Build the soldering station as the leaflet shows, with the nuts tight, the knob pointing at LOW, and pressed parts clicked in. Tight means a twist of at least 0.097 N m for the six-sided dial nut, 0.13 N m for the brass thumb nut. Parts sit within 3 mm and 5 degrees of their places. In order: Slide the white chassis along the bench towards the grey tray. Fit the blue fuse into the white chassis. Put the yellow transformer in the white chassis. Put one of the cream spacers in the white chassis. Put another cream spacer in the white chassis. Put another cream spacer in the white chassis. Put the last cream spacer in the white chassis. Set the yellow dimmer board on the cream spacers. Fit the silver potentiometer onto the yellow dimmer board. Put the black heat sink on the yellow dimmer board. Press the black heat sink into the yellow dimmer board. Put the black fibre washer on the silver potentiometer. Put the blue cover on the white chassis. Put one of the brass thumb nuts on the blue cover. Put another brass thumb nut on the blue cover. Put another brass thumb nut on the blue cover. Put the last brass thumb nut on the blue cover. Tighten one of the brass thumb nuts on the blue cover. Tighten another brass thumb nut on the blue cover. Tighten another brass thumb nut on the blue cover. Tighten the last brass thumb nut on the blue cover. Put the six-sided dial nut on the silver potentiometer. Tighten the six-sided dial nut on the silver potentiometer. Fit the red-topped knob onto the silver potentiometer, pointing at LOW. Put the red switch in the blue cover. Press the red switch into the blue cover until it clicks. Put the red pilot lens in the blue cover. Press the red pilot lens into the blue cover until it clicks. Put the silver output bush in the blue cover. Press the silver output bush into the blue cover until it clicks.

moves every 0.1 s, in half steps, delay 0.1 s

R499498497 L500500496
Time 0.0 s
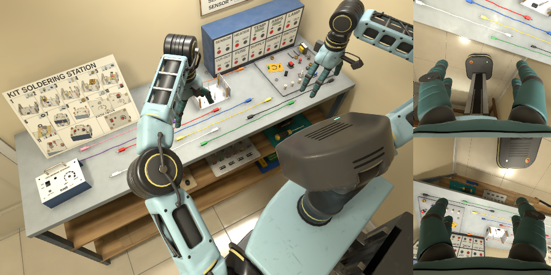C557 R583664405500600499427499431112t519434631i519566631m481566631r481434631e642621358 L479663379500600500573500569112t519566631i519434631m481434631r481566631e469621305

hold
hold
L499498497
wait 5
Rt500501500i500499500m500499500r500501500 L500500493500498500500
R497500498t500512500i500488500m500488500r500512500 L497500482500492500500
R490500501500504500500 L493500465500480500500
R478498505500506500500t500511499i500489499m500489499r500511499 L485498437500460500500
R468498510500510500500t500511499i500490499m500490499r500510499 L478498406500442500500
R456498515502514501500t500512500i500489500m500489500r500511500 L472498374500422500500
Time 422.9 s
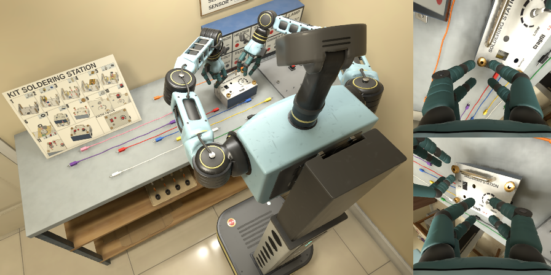C557 R530712469464586465563550559023t519481631i519520631m481520631r481481631e613666443 L498717461505600499578495438022t518518631i519481631m481481631r481518631e472651389

hold
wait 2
Rt500497501i500502501m500502501r500497501
Rt500486503i500513503m500513503r500486503
Rt500470503i500530503m500530503r500470503
Rt500463500i500540500m500539500r500460500
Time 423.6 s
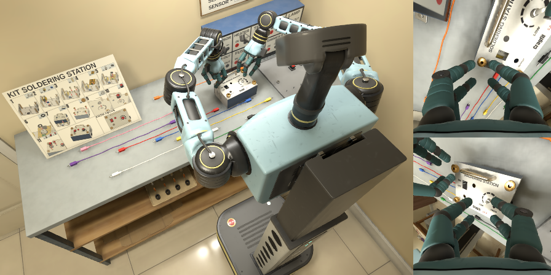C557 R531712469464586465563550559038t519472634i519526633m481527633r481473633e613666443 L498718461505600499578495438022t518518631i519481631m481481631r481518631e472652389

Rt500468497i500535497m500534497r500466497
Rt500481496
Ri500510497r500490497
hold
hold
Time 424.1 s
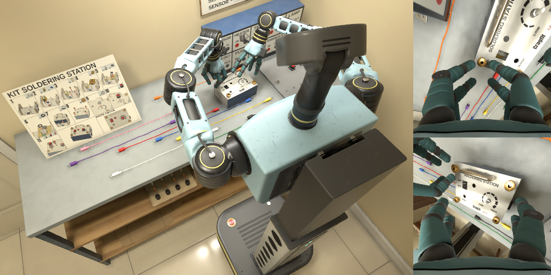C557 R531712469464586465563550559112t518434631i519566631m481565632r481435631e613666443 L498718461505600499578495438022t518518631i519481631m481481631r481518631e472652389

R501498498501494498500t500512500i500489500m500489500r500511500 L498482496
R504498500501486498500i500488500 L499462494
R511498502503472495500t500511499i500489499m500490499r500511499 L497436493500496500500
R518498504504460493500t500510499i500490499m500491499r500510499 L496422488500492500500
R524498508508444491500t500511497i500489500m500490500r500511500 L493426477500480500500
R530498512511430490500t500513490i500488493m500489495r500512493 L488440462500464500500
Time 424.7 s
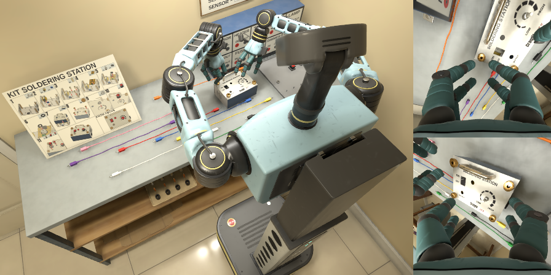C557 R532712469470587462556549567087t518449631i519553631m481553631r481448631e610666444 L498710461505600499579496439022t518518631i519481631m481481631r481518631e471648388

R535498512512416489500t500517484i500488488m500489489r500513488 L484458443500446500500
R541498514515406488500t500515484i500483482m500484483r500517482e441472504 L477472427500430500500e429460451
R545496514519396488500t500511488i500486485m500485484r500514485 L473478410499414502500
R550496515522388490500t500509493i500489489m500488488r500510489 L469480398499400502500
R553496517525382494500t500509496i500491493m500491492r500508493 L466480385497386501500
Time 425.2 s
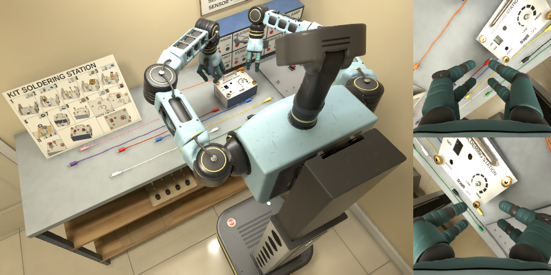C557 R540712473498592461514539591043t519472612i519531616m481532617r481470616e601662445 L494701450504600501596497472022t518518631i519481631m481481631r481519631e459639381

R558496517525378497500t500510499i500492497m500492496r500508497 L462480375497378501500
R559496518525376501500t500505500i500490498m500491498r500510498e547480501 L461478370497370501500e430456400
R560498516523374505500t500504500i500494499r500506499e568480497 L460478364497364501500
R560498516521374508500i500495500m500494500r500505500 L459476361496360500500
R560498516519376512500t500502499i500497499m500497499r500503499 L460476360496358500500
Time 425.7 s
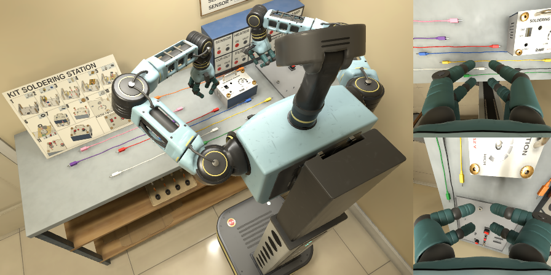C557 R552712477521597487440523576019t518483609i519518609m481519609r481482609e607658445 L486697427501600504586497551022t518518631i519481631m481481631r481519631e443630362

R559498515517382515500t500507496i500491494m500491494r500509494 L459476361496360500500
R556500516514388516500t500503499i500496498m500496498r500504498 L460478364496362500500
R554502515511396516500t500499501i500501501m500500501r500500501 L463480371494368499500e467506378
R550510515507404516500i500503503r500497503 L464480376494374499500e474518383
R544536513505418515500 L468482386494384499500e480528389
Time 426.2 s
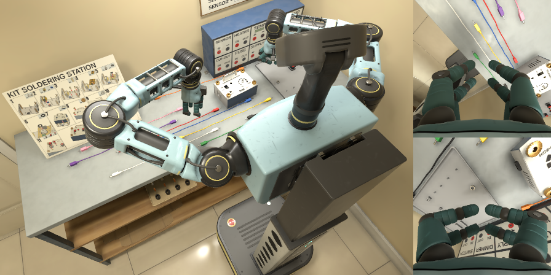C557 R563712481510599513401509511009t518487608i519512607m481513607r481488607e626657441 L478692400499600503508497600022t518518631i519481631m481481631r481519631e434628337

R538566512503430511500 L470484397497394498500e486538394
R528596508502446508500 L473486410497408498500
R520610505500460507500 L478488425497424498500
R512602503501476506500 L483492444496442500500
R509584501 L488494462497460501500
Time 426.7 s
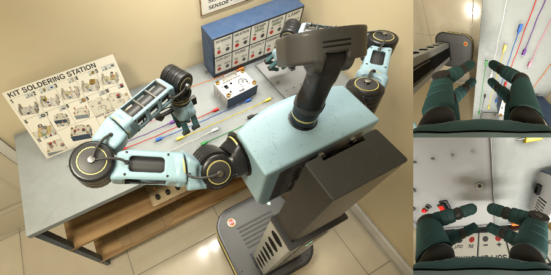C557 R569725484495599516406501465013t518485609i519515609m481515609r481485609e637661436 L472689380500600501442499581022t518518631i519481631m481481631r481519631e430636316

R504554498502494501500 L493496477497476501500
hold
R501510498
hold
hold
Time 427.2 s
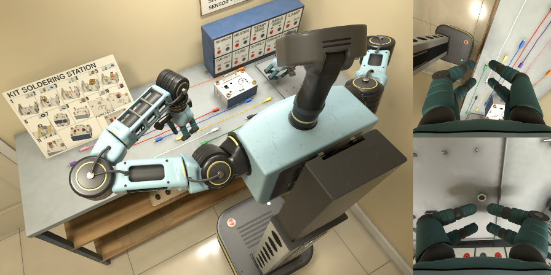C557 R570736484493599516409500459013t518485609i519515609m481515609r481485609e637664435 L471688376500600500428500569022t518518631i519481631m481481631r481519631e430640311

hold
hold
hold
R501498498 L500498496
L501498494
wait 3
